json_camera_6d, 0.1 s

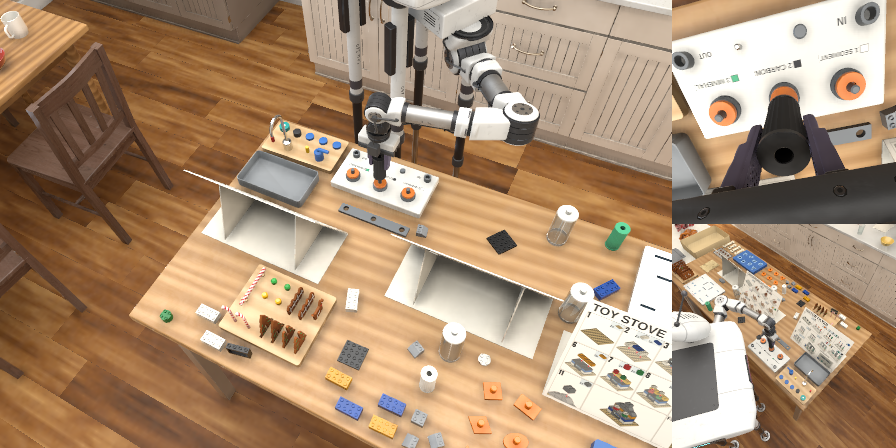R 130 -183 1645, 8 56 83, 88 34 -32, 39. Base. Camera 2249, -8 -56 -82
{"arm": {"position": [0.130, -0.183, 1.645], "rotation": [0.459, -0.755, 0.468, 0.885, 0.341, -0.317], "gripper": 0.039}, "base": [0.000, 0.000, 0.000]}

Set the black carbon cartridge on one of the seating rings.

{"arm": {"position": [0.130, -0.182, 1.647], "rotation": [0.463, -0.753, 0.467, 0.883, 0.347, -0.317], "gripper": 0.029}, "base": [0.000, 0.000, 0.000]}
